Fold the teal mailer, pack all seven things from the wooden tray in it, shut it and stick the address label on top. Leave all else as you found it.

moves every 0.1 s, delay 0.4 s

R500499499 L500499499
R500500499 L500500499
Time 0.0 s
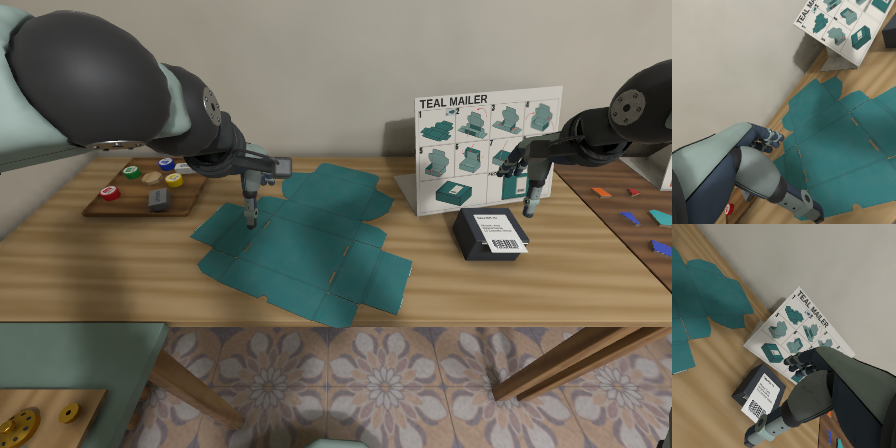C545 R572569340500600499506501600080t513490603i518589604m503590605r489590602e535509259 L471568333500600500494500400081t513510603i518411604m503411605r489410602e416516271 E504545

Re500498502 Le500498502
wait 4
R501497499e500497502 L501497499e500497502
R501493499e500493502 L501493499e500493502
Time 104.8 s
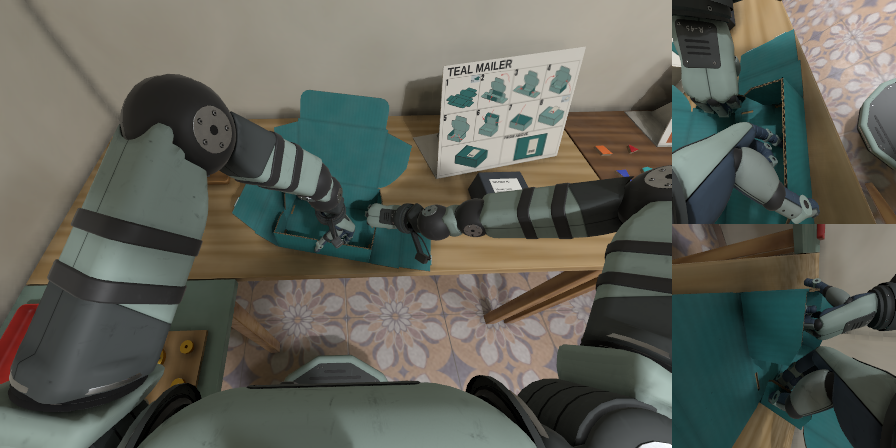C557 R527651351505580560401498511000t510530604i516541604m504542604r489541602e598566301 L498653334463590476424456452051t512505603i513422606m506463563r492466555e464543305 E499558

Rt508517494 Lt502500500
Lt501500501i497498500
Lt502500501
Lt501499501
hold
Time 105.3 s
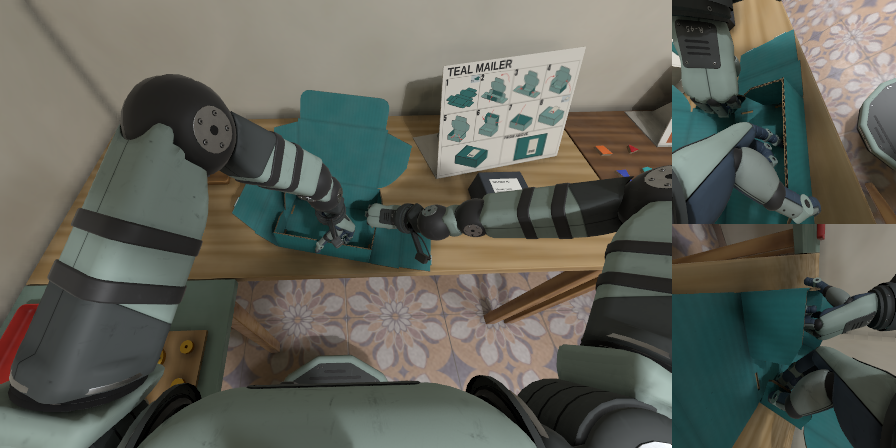C557 R527651351505580560401498511000t510530604i516541604m504542604r489541602e598566301 L498653334463590476424456452051t514506603i513422605m506463563r492466555e464543305 E499558

Rt509517494i501493498m500499500r501495497
Lt500498500i497497499
hold
Lt500499500
Ri499495498r501497498 Lt501500500
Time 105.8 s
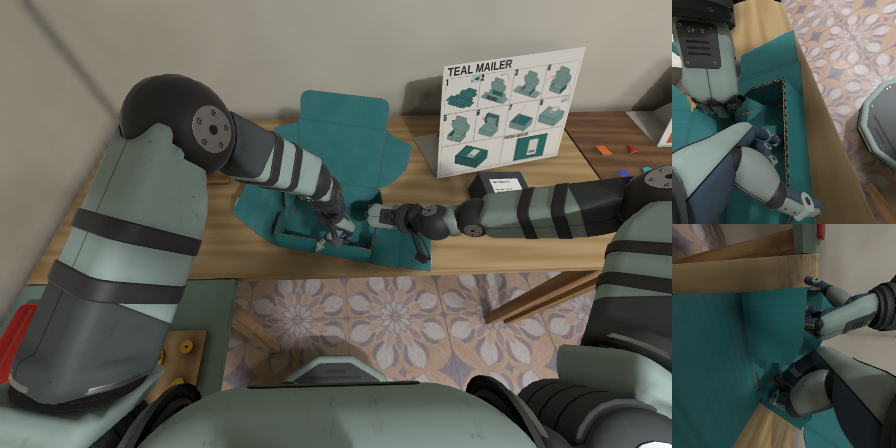C557 R527651351505580560401498511000t511530604i518541605m504542605r489541602e598566301 L498653334463590476424456453053t514507603i513422606m506463563r492466555e464543305 E499558

Li497496499
Li496496499
hold
hold
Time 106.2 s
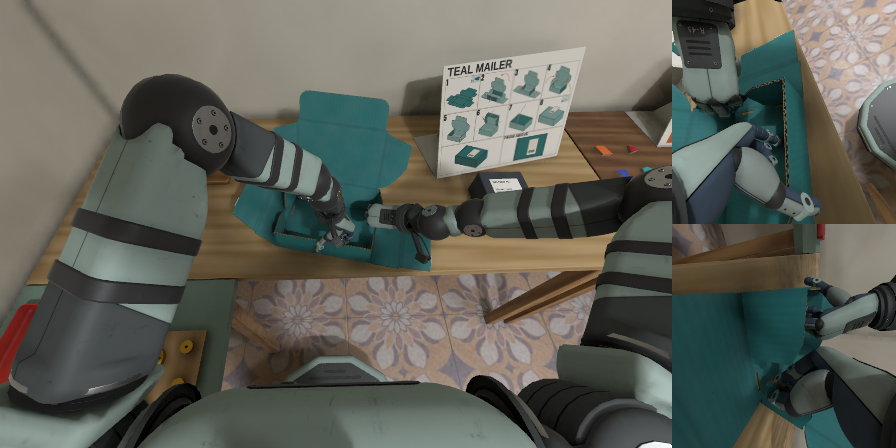C557 R527651351505580559401499511000t512530604i518540605m504542605r489541601e598566301 L498653334463590476424456453052t514506603i513422606m506463563r492466555e464543305 E499558

Li496495498
Li497494498
Rt509518493r501498499
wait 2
R501505501499500500500
hold
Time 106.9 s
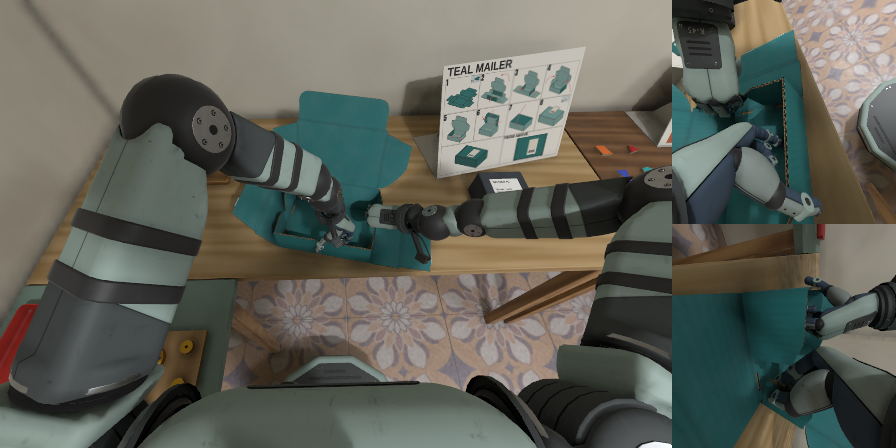C557 R527652351505580559401499511000t512530604i518540605m504542605r489541601e598566301 L498653334463590476424456453052t514507603i513421606m506463563r492466555e464543305 E499558

Rt508525488i498490495m500497499 Li496494498
Rt509530484i498487493m500495498r501496498
R501508499500501503500t509532483i497485493m500493497
R500512496501502509500i497484492
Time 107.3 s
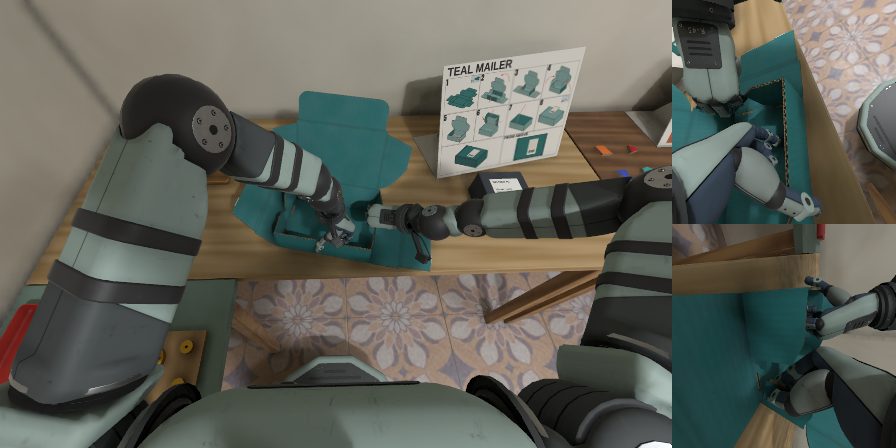C557 R527652351505580559401498511000t513530604i518540605m504542605r490542601e598566301 L498653334463590476424456453052t514507603i513421606m506463563r492466555e464543305 E499558

R501516494501503510500i498483491
R502518494500502507500
R502516495 Li497495499
Li497496499
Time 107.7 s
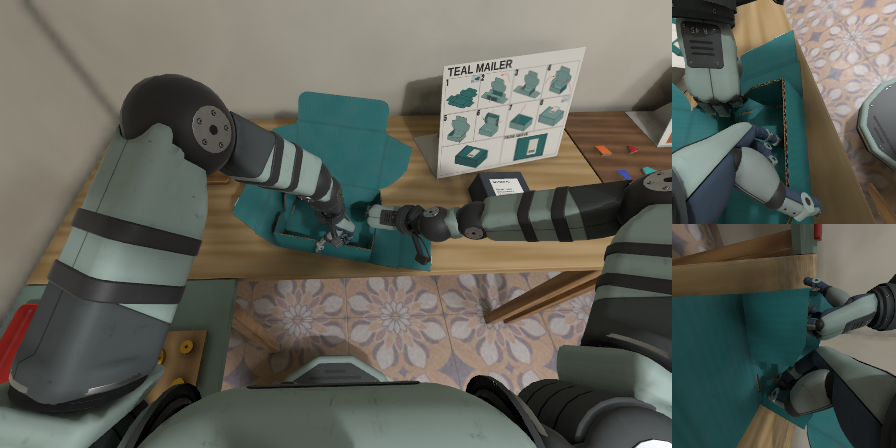C557 R526653351500580560401492512000t513531604i518540605m503542605r490543601e600569300 L498653333463590476424456453053t515507603i513421606m506463563r492466555e464543305 E499558

hold
hold
hold
Lt502500500i497496499
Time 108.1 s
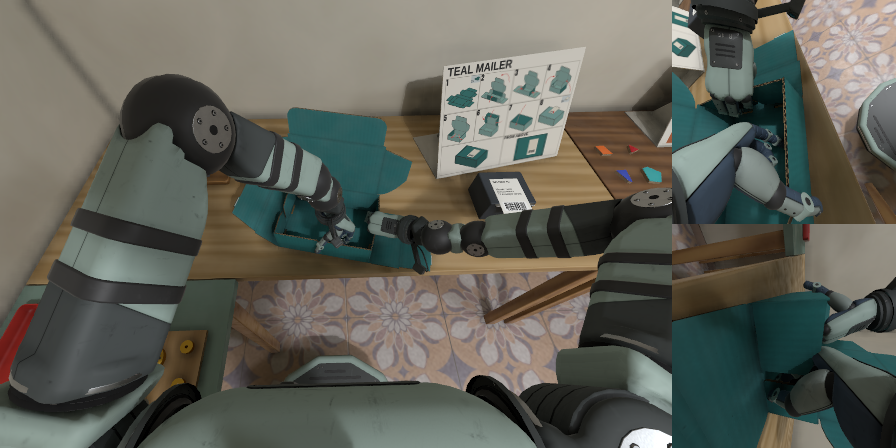C557 R526656349496579561402485513000t512531604i518540605m502542605r490544602e601573299 L498653333463590476424456453052t515507603i513421606m506463563r492466555e464543305 E499558

hold
R502509498t510530484i498485493r501494497 Lt503500500
R502512497t510528485i498486493m501494497 Lt503500500
R503515496t510527487i498487494 Lt503500500
R503517495t504525489i498485493m502491496r500498499 Li497497499
R503520494t503524489m502492496r500499500
R503519493t504523490i498486493
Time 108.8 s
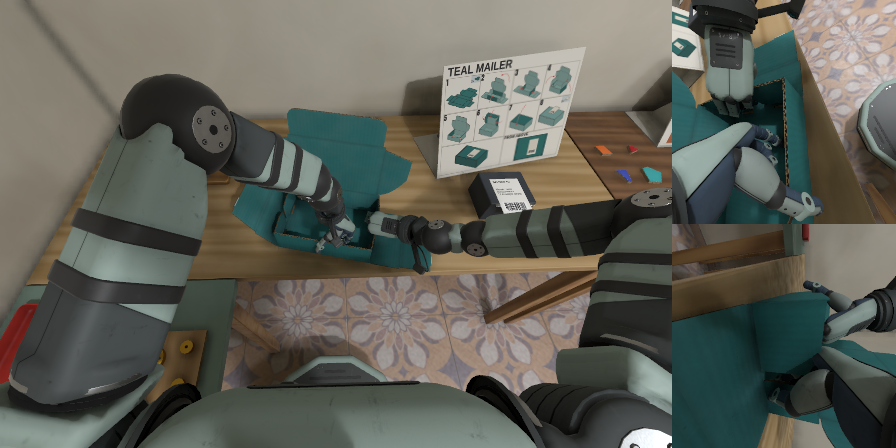C557 R526656349496579561402485513000t512532604i518541605m502543605r490545601e601574299 L498653333463590476424456453053t516507603i513421606m506463563r492466555e464543305 E499558

R503518493m499492496 Lt502499500
Li497497500
Rt505522490
Li497497499
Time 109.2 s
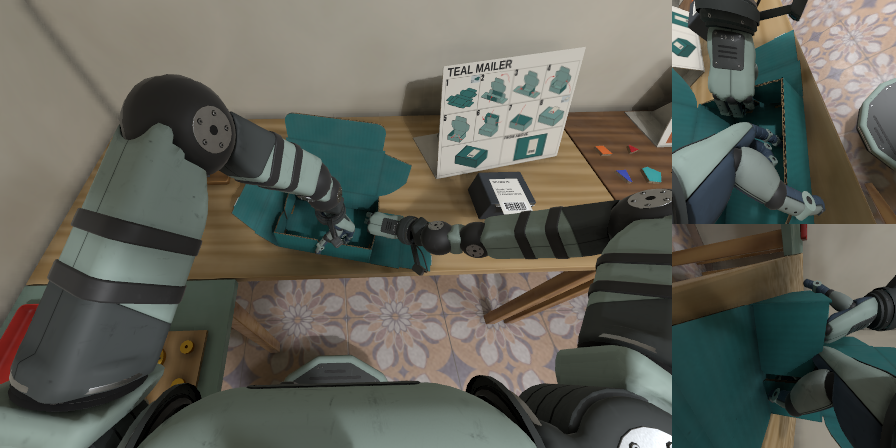C557 R526657349495580560402483514000t511532604i518540605m505543605r490546602e601574299 L498654334463590476424456453053t517507603i513422606m506463563r492466555e464543305 E499558

Rt506523490
Rt507529485i499482490m501489494r500496498 Li497496498
Ri499481490 Li496495499
hold
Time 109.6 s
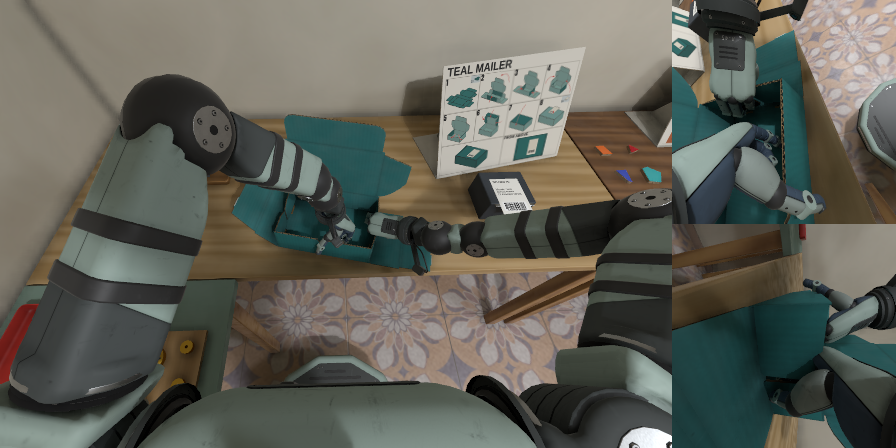C557 R526657349495581559402483514000t510532604i517541605m503543606r490546602e601574299 L498653334463590476424456453052t518507603i513422607m506463563r492466555e464543305 E499558

hold
hold
Li497494498
Li497493497
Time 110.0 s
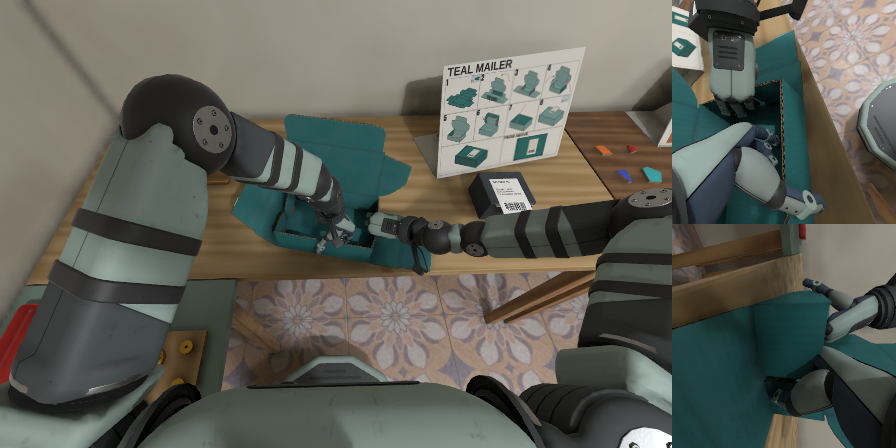C557 R526657349495581559402483514000t510532603i517541605m507543605r489546602e601574299 L498653334463590476424456453052t518507603i513422606m506463563r492466555e464543305 E499558

hold
Li497492497
R502516494 Li497494499
R502513495 Li497496500
R501509497
